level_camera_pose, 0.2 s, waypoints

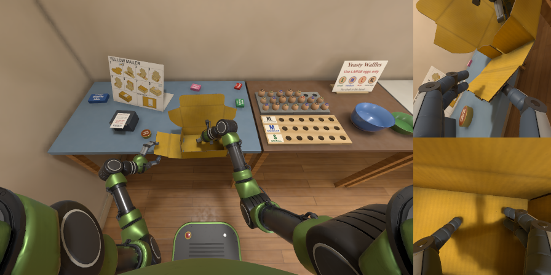R 8 732 496, -5 91 42, 97 -6 24, 74, tips 0 -46 145, 12 45 146, -12 45 147. L -257 693 411, 53 16 83, 31 88 -37, 48, tips 0 34 146, 12 -31 147, -12 -32 147. Base. Camera 1575, 0 82 57, 100 0 0
R502683374495591542597494524074t500500500i500500500m500500500 L436673353553516583531588463048t500500500i500500500m500500500 B500500500

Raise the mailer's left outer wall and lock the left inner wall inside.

R502686374498591541597491524082t500493501m500502500 L436668356545513588574549454046t500499500m500500499
